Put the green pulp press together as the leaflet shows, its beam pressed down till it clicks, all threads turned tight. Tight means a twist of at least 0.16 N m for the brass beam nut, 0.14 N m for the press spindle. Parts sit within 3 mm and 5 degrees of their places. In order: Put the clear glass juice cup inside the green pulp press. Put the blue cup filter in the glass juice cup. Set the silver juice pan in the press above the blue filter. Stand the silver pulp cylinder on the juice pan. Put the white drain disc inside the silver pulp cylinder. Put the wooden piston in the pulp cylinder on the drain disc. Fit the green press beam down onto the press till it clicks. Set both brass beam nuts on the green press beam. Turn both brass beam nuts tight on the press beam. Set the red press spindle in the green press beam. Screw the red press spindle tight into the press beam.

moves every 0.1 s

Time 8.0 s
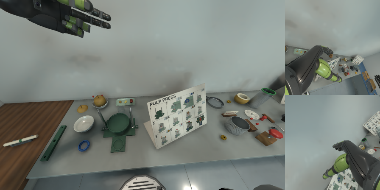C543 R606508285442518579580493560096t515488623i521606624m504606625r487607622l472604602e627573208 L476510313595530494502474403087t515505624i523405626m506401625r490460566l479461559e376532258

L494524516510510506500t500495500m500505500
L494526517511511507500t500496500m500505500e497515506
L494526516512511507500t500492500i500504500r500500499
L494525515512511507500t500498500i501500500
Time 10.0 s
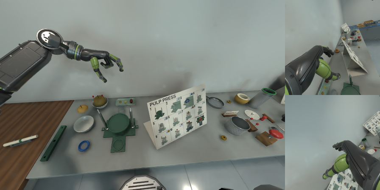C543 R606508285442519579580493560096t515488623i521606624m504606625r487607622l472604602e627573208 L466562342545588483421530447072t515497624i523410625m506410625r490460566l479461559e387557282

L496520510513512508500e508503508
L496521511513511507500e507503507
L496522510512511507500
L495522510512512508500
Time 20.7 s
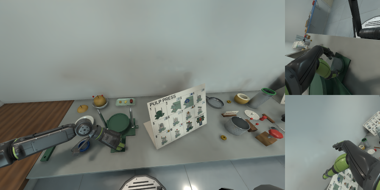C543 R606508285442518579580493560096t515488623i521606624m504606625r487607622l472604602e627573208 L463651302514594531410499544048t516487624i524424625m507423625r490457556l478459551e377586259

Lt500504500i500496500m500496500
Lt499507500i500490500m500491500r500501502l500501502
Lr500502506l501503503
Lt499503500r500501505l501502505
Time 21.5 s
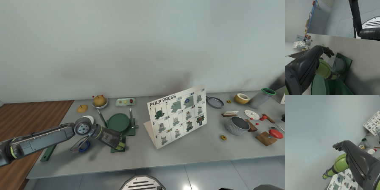C543 R606508285442518579580493560096t515488623i521606624m504606625r487607622l472604602e627573208 L463648302514594531410499544064t515493624i524414625m507414625r490459563l479462557e376586259

L499479500r500500502
L499479500r500500502l500500502
L500481500r500500502e497489502
L500486501
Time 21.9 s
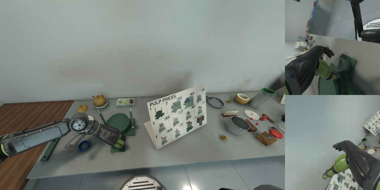C543 R606508285442518579580493560096t515488623i521606624m504606625r487607622l472604602e627573208 L463639302514594531410499544064t515493624i524414625m507414625r490459565l479462559e375581259

Ll500499501
L499499500
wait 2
Li499499500m500501500
Lt500504501i498494501m499511498
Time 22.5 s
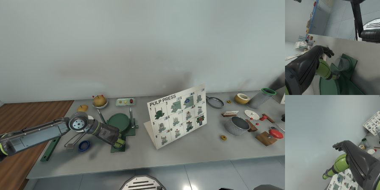C543 R606508285442518579580493560096t515488623i521606624m504606625r487607622l472604602e627573208 L463639302514594531410499544064t515493624i524414625m507414625r490459566l478461560e375581260

Lt500511500i495487500m498533480
Lt500516499i493484499m499539461
Lt500514498i493488498m501528458
Lt500509498i496494498
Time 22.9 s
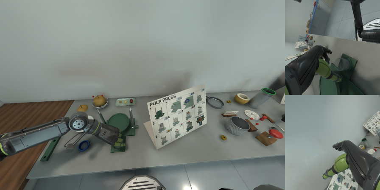C543 R606508285442518579580493560096t515488623i521606624m504606625r487607622l472604602e627573208 L463639302514594531410499544069t515509624i516396624m505455588r490459566l478461560e375581260

hold
Lm500500494
Li500497499
hold
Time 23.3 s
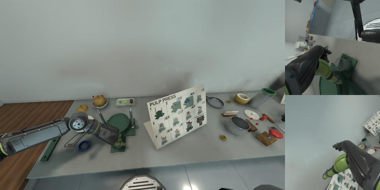C543 R606508285442518579580493560096t515488623i521606624m504606625r487607622l472604602e627573208 L463639302514594531410499544070t515512623i515398625m506457576r490459566l478461560e375581260

Ri500501500
Rt500495498i500507497m500503498r500501499
Rt497486493i500515491m500511494r500507496l500503498
Rt500480488i500521486m500517489r500516491l500507495
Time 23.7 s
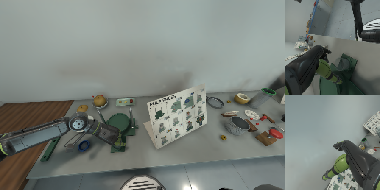C543 R606508285442518579580493560096t514483621i521611622m504610623r487609620l472605602e627573208 L463639302514594531410499544071t515512623i515396624m506456574r490459566l478461560e375581260

Rt500481486i500519485m500516488r500517489l498516487
Ri500510490m500513489r500516488l498517484
Rt501495494i500505494m500508493r500510491
Rl499506493
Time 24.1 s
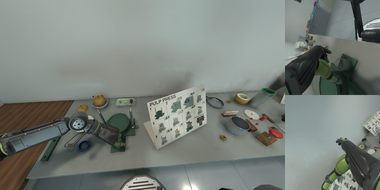C543 R606508285442518579580493560096t514464608i521629608m504627610r487627608l471620590e627573208 L463639302514594531410499544071t515512623i515396624m506456574r490459566l478461560e375581260

hold
Rl499504495
hold
R498498503500499501500
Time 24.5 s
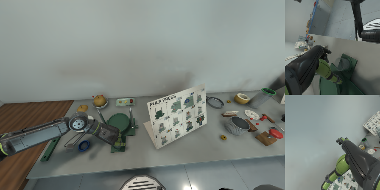C543 R606508285442518579580493560096t516464606i521630607m504630608r487631604l470623585e627573208 L463639302514594531410499544071t515512623i515396624m506456574r490459566l478461560e375581260

R496496508500497502500
R494494515499495504500
R492492522499492507500e505489509
R490491529498490510500e506486512
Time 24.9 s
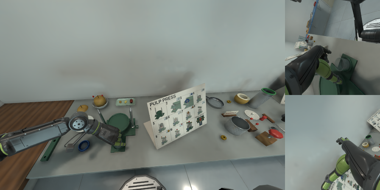C543 R604506289436516576576497565096t516464606i521630607m504630608r487631604l470624585e628570211 L463639302514594531410499544071t515512623i515396624m506456574r490459566l478461560e375581260

R488492535497489513500e507485518 L499499500
R486492543497488516500e507484521
R486494551496487519500e507483525
R486499558493487523500e506483531
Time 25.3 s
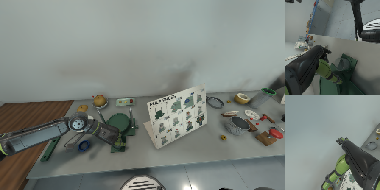C543 R598502309420501560559518578096t516464606i521630607m504630608r487631604l470624585e631562221 L463639302514594531410499544071t515512623i515395624m506456574r490459566l478461560e375581260

R485504565491488526500e504486536
R486512573489490529500e503488541
R487524580487492532500e500492543
R487534583484494537500e498496546
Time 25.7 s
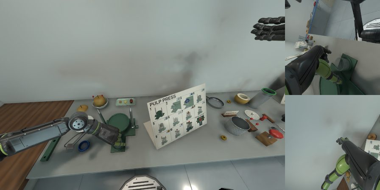C543 R593506336416478549535547581096t516464606i521630607m504630608r487631604l470624585e633557239 L463639302514594531410499544071t515512623i515395624m506456574r490459566l478461560e375580259

R487536577483496544500e495502545
R487523562483497551500
R490501540485497555500
R496483522487496556500
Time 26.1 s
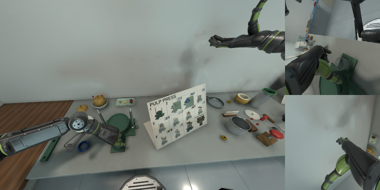C543 R588516368449434555476572565096t516464606i521630607m504630608r487631604l470624585e630559256 L463639301514594530410499544071t515512623i515395624m506456574r490459566l478461560e375580258

R502477513488495555500e496499515 Le500500500
R505480512486495555500
R507488515484495555500
R508498517482494554500
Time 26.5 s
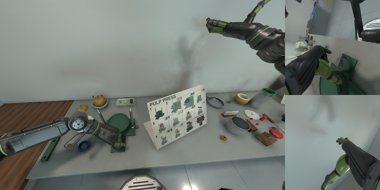C543 R593509376508428569422539549096t516464606i521630607m504630608r487631604l470624585e628558262 L463639302514594531410499544071t515512623i515395624m506456574r490459566l478461560e375581259

R507507518481495553500
R506514518480497553500e494498515
R506521518478499552500e493498515
R506526518477501550500e492494516
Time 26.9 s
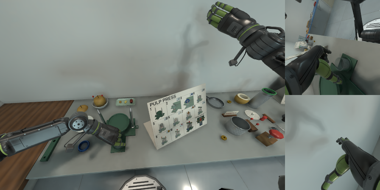C543 R598517385546476585412481543096t516464606i521630607m504630608r487631604l470624585e626556268 L463639301514594530410499544071t515512623i515395624m506456574r490459566l478461560e375581259

R506527516478504547500e491492517
R504530513477507545500
R500532508476509542500
R495533504475509537500
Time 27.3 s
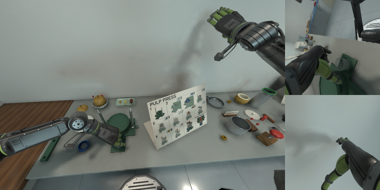C543 R600533391550540577445447564096t516464606i521630607m504630608r487631604l470624585e622553276 L463638301514594530410499544071t515512623i515395624m506456574r490459566l478461560e375580259

R492534500475509531500
R491533497475509525500
R490533494475508520500e488491515
R489532492477507515500
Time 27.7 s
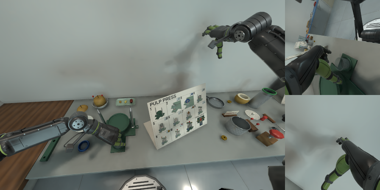C543 R596550389534582547476459588096t516464606i521630607m504630608r487631604l470624585e617550283 L463638301514594530410499544071t515512623i515395624m506456574r490459566l478461560e375580259

R490528491478506511500
R491525490480504508500
R491520490482503506500
R492517490485502505500
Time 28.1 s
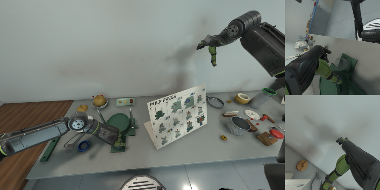C543 R592562385525595521486482597096t516464606i521630607m504630608r487631604l470624585e612549288 L463639301514594530410499544071t515512623i515395624m506456574r490459566l478461560e375580259

R492513491488501504500
R494509492491500503500
R496505494494500502500
hold
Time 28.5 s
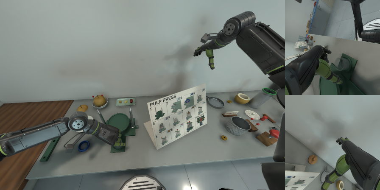C543 R589568381519598503489499599096t516464606i521630607m504630608r487631604l470624585e610549290 L463639301514594530410499544071t515512623i515395624m506456574r490459566l478461560e375580259

hold
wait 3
R499498498
R499497497
hold
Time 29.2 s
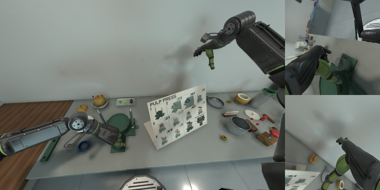C543 R589567380519598502489500599096t516464606i521630607m504630608r487631604l470624585e610549290 L463639301514594530410499544071t515512623i515395624m506456574r490459566l478461560e375580259

hold
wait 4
R500510499t500504504i500495505m500495505r500495505l501496504 L492493498500497500500t500490501i500506501
R501522499499501500500t499505505 L482487497500495500500i500511501
R501533499i500495504m500495504r500494505 L468489496500491500500t500491501i500505501
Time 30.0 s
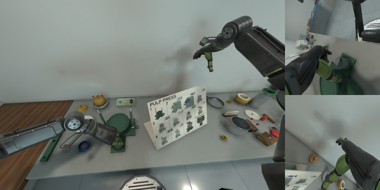C543 R589572380519598502489501599096t515467609i521626610m504627612r487627608l471619590e611551290 L459636301512594531409499541060t515505624i515402626m506456574r490459566l478461560e373578255

R500537499i500499500m500499500r500497502 L457494494500487500500t500495500i500501499
R500533499t500505502i500496502m500498500 L451497494500485500500t500497501
R499523499t501500500i500499501m500499501 L449499494500485500500t500493501i500505501m500500499l501500499
R499511499t500503502i500499501m500499501 L449501494500485500500t500499500i500503500m500500499l501500500
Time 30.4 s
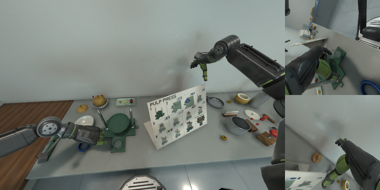C543 R589586381519598501489501599096t515471612i521623613m504624613r487624610l472618592e613557288 L439635299506594533402499520053t515499625i515405626m506456574r490459566l479461560e366569236

R500503499t500511506i500495502m500497501 L449502494500485500500t500496500i500504500
Rt500499500i500501500m500500501 L450502494500485500500t500493500i500506500m500500498r500500498l500500498
Rt500501501i500498501m500499501 L450501494500484500500t500502500i500499500m500500501r500500501l500501500
Rt500506503i500496502m500498501 L449501495500484500500m500500501l500500501
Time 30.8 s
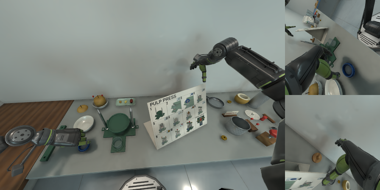C543 R589588381519598501489501599096t515473615i521622613m504623614r487624610l472618592e613557288 L416636297499594533400500497045t515494625i515410626m506456573r490459565l479461559e365559220

Rt500496498i500501500m500501500 L450501495500484500500l500500501
L450501494500484500500
Ri500504498 L450502494500484501500
L451501494500484501500
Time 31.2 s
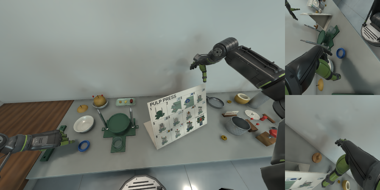C543 R589588381519598501489501599096t515470613i521623613m504624614r487624610l472618592e613557288 L394637295491594532404500472052t515499625i515407626m506456574r490459566l479461560e367552212

L450501495500484500500
L450501495500484500500e502501490
L451501494500485500500
L450501494500485500500
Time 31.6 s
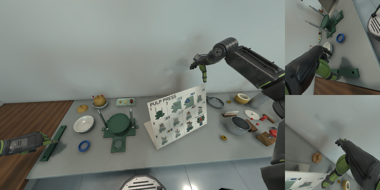C543 R589588381519598501489501599096t515470613i521623613m504624614r487624610l472618592e613557288 L371637293485594529413501450052t515499625i515407626m506456574r490459566l479461560e368552207

L451502494500485500500
L454501496500486501500
L458501496500487501500
L466500496500489500500
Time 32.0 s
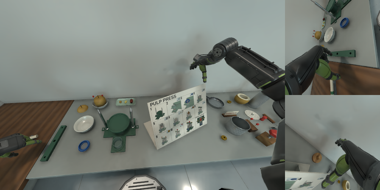C543 R589588381519598501489501599096t515470613i521623613m504624614r487624610l472618592e613557288 L351639292479595525426501433052t515499625i515407626m506456574r490459566l479461560e368553208

L474499496500492500500
L486499498500496501500
hold
hold
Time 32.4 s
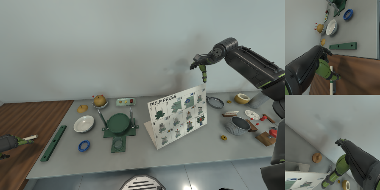C543 R589588381519598501489501599096t515470613i521623613m504624614r487624610l472618592e614557288 L343639291477595523431501428052t515499625i515407626m506456574r490459566l479461560e368554209

hold
hold
hold
R502499499 L502498498
hold
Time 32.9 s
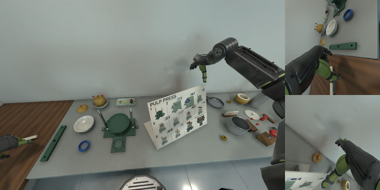C543 R589588381519598501489501599096t515470613i521623613m504624614r487624610l472618592e614557288 L343639291477595523431501428052t515499625i515407626m506456574r490459566l479461560e368554209

R502500499 L502498499
hold
hold
hold
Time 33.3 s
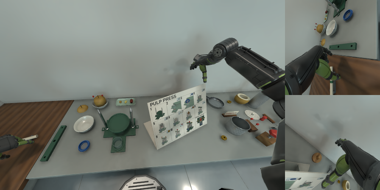C543 R590588381519598501489501599096t515470613i521623613m504624614r487624610l472618592e614557288 L344639291477595523431501428052t515499625i515407626m506456574r490459566l479461560e368554209

B500494500
B501483500
B501471500
B501461499
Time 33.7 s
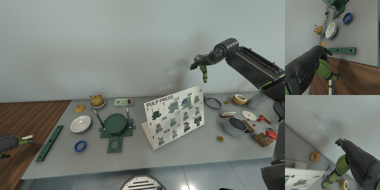C543 R591588381520598501489501599096t515470613i521623613m504624614r487624610l472618592e614558288 L345639291478595523431501428052t515499625i515407626m506456574r490459566l479461560e368554208

B502452499
B502445499
B502441499
B502440499
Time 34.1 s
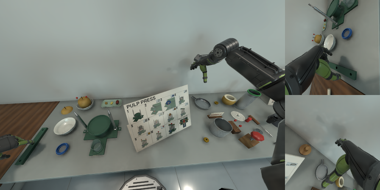C543 R590588381519598501489501599096t515470613i521623613m504624614r487624610l472618592e610558288 L344638291477595523431501428052t515499625i515407626m506456574r490459566l479461560e364554208

B503440499
B502442499
B502447499
B502455499
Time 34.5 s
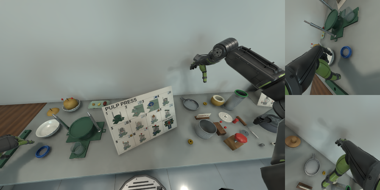C543 R589588381519598501489501599096t515470613i521623613m504624614r487624610l472618592e610557288 L343638291477595523431501428052t515499625i515407626m506456574r490459566l479461560e364554208

B502463500
B501474500
B500485500
hold
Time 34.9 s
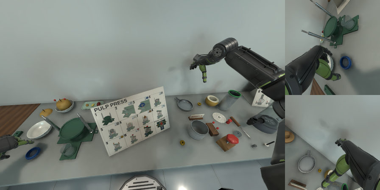C543 R589588381519598501489501599096t515470613i521623613m504624614r487624610l472618592e611557288 L343638290477594523431501428052t515499625i515407626m506456574r490459566l479461560e366554208

hold
hold
hold
hold
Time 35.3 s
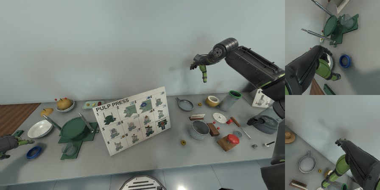C543 R590588381519598501489501599096t515470613i521623613m504624614r487624610l472618592e614557288 L344639291477595523431501428052t515499625i515407626m506456574r490459566l479461560e368554209

hold
hold
hold
hold
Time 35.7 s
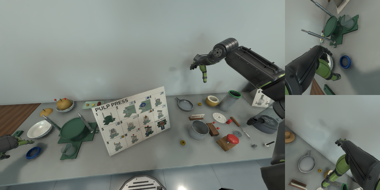C543 R590588381519598501489501599096t515470613i521623613m504624614r487624610l472618592e613557288 L344639291477595523431501428052t515499625i515407626m506456574r490459566l479461560e367554209

hold
R502511499 L501499500500497500500
R504525499 L503498500500493500500
R506538498 L504498500500490500500
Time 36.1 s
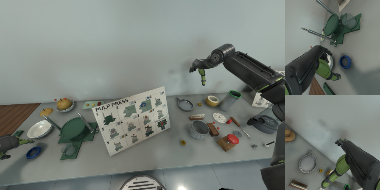C543 R590595381519598502489501599096t515470613i521623613m504624614r487624610l472618592e614560287 L344639291476595521436501423052t515499625i515407626m506456574r490459566l479461560e368553208

R505545498500501499500 L504499500500487500500
R504549499 L504501500500485500500
R503550499 L503502501500485500500e501497497
R503551499 L503503501500486500500
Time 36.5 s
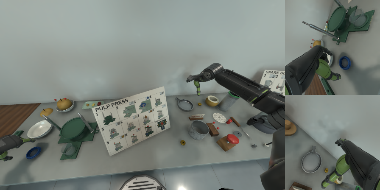C543 R592618380520598501490501599096t515470613i521623613m504624614r487624610l472618592e615567286 L345640291472595515455501411052t515499625i515407626m506456574r490459566l479461560e368551206

R502550499 L503504501501487500500
R502549499e497515500 L503508500500490500500
R501546499e495513503 L502510499500494501500
R500535499 L502507499
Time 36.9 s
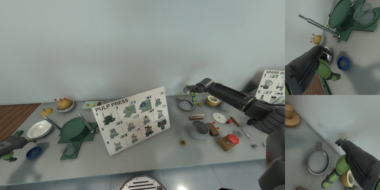C543 R592639380520598501489501599096t515470613i521623613m504624614r487624610l472618592e614574286 L346644291470595511467501406052t515499625i515407626m506456574r490459566l479461560e368550209

R500524499
R501512499
L500499499
hold
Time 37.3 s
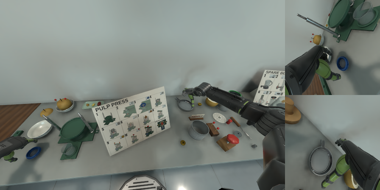C543 R592643380520598501489501599096t515470613i521623613m504624614r487624610l472618592e613577286 L346644291470595511467501406052t515499625i515407626m506456574r490459566l479461560e368550209

R500499499
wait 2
R500511499
R500520499
R500515499
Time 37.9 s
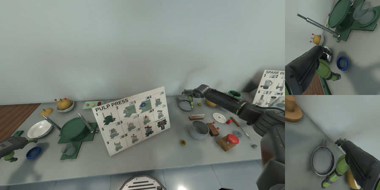C543 R592648380520598501489501599096t515470613i521623613m504624614r487624610l472618592e612579287 L346644292470595511466501406052t515499625i515407626m506456574r490459566l479461560e368550209

R501504500500500500500
hold
hold
hold
hold
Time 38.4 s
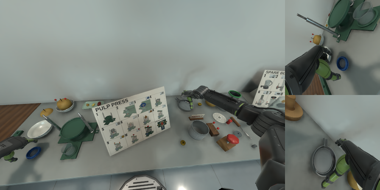C543 R592649380520598501489501599096t515470613i521623613m504624614r487624610l472618592e611579287 L346644292470595511466501406052t515499625i515407626m506456574r490459566l479461560e368550209

R501498499 L501506500500500499500
R501500499 L501514501
R500510499 L501518501
R499521499 L500519500
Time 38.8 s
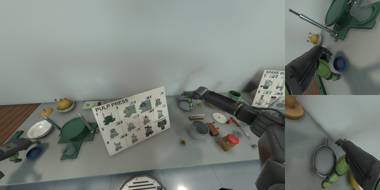C543 R592653380520598501489501599096t515470613i521623613m504624614r487624610l472618592e611580287 L346651292471595511466501406052t515499625i515407626m506456574r490459566l479461560e367554211

R500523499 L501517500
R501518499 L501512500
R501510499 L501506499
hold
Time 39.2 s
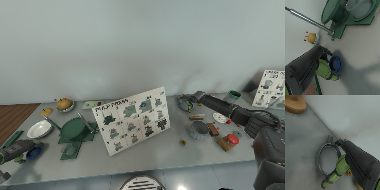C543 R592659380521598501489501599096t515470613i521623613m504624614r487624610l472618592e609584288 L346656292471595511466501406052t515499625i515407626m506456574r490459566l479461560e367558212

hold
Rt500505503i500495504m500494504r500495504l500494505 Lt500496500i500503500
hold
Ri500495504m500494504r500495504l500495504 Lt500496500i500503500
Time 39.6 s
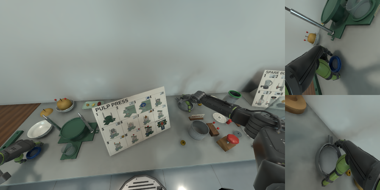C543 R592659380521598501489501599096t515474615i521619616m504619618r488620614l472610598e609584288 L346656292471595511466501406048t515496625i515409626m506456574r490459566l479461560e367558213

Rt500503501i500494503m500495503r500494504l500491506 Lt500496500i500503500
Rt500502501i500494504m500495503r500494504l500492505 Li500503500
Rt500502501i500495503m500495503r500494504 Lt500496500i500503500
Rt500504502i500502499m500496503r500494503l500495503 Lt500497500i500503500
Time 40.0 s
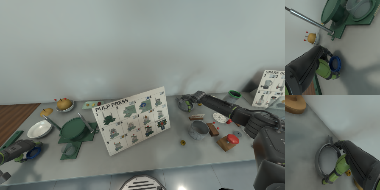C543 R592659380520598501489501599096t515476616i521614619m504614621r488613618l473599605e609584288 L346656292471595511466501406042t515492625i515413626m506456574r490459566l479461560e367558213

Rt500502501i500500499m500501500r500495503 Lt500497500i500503500
Rt500505502i500495502m500499500l499508496 Lt500497500i500503500
Rt500510504i500491504m500496500 Lt500497500i500503500
Rt500514505i500490504m500493501 Lt500501500i500499500
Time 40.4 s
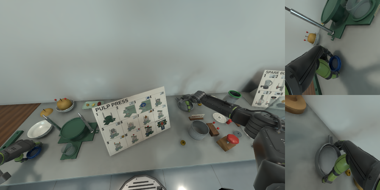C543 R592659380521598501489501599096t516480619i521614619m504614621r487610620l472605602e609584288 L346656292471595511466501406039t515490625i515415626m506456574r490459566l479461560e367558213

Rt499513504r500496501 Lt500498500i500503500r500500499
Lt500493500i500507500m500500497r500500497l500500498
Rt499511503i500489504 Lt501489499i501511499l501500497
Lm500500497r500500497
